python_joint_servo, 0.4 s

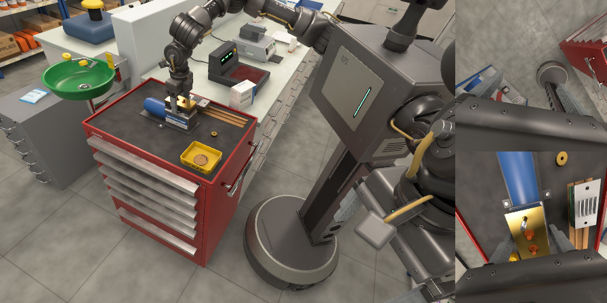R joints 110 20 -126 79 -65 24 5, 615 -246 989, 0 0 -100, -61 -79 0, 71. L joints -13 141 19 99 -78 48 119, 421 478 1255, 0 0 -100, 0 -100 0, 110. Torso joints 753. Camera 664 564 1576, -22 -66 -72, -97 21 10
right.servo_j([1.921, 0.357, -2.203, 1.373, -1.135, 0.413, 0.090])
right.gripper.move(0.071)
left.servo_j([-0.229, 2.459, 0.334, 1.731, -1.369, 0.839, 2.085])
left.gripper.move(0.110)
torso.move(0.753)

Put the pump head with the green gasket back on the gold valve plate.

right.servo_j([1.982, 0.356, -2.191, 1.374, -1.183, 0.462, 0.075])
left.servo_j([-0.228, 2.458, 0.333, 1.732, -1.370, 0.839, 2.084])
